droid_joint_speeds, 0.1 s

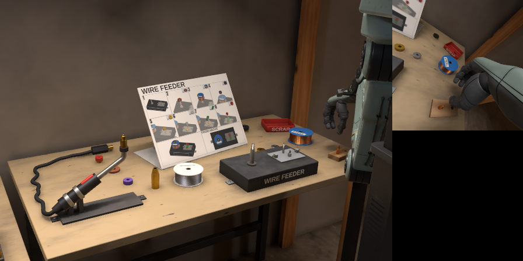R joints 32 22 114 19 -102 -23, 591 -217 112, 1 -1 -100, 100 1 1, 39, tips 19 27 149, 31 85 150, 9 85 150, -13 48 79. Torso joints 569. Base. Camera -801 703 675, 91 -24 -35, -25 -97 2

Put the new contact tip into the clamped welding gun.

[0.16, -0.19, 0.09, 0.18, -0.03, -0.26, 0.67, 0.000, 0.000, 0.000, 0.000, 0.000, 0.000, 0.000, 0.000, 0.000, 0.000, 0.000, 0.000, 0.000, 0.000, 0.000, 0.00]
